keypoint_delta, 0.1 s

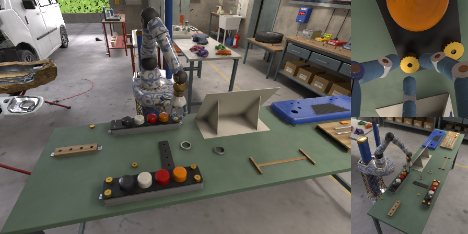R 15 625 909, -6 100 1, 59 3 81, 29, tips 0 -22 146, 19 11 146, -20 11 146. Base. Camera 700, 1 57 82, 100 -1 0

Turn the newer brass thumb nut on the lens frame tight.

R500500500521502487480499513t500500500i500500500m500501500 B500500500
